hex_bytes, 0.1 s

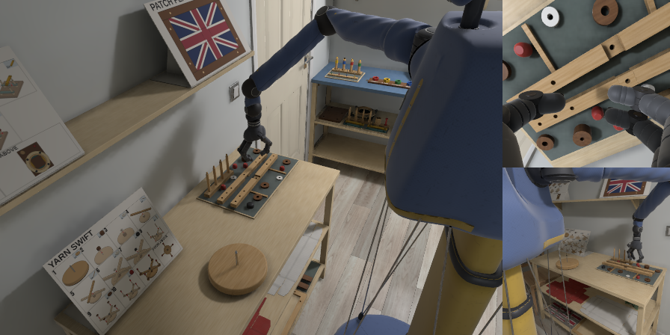R -20 1013 1521, 2 100 -1, -88 1 -47, 48, tips 0 -36 159, 15 34 160, -15 34 160. Base. Camera 1112, -2 58 82, 100 4 0

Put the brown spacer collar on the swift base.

6B37E785F80080482BAEB800800800800800800800800800800800800
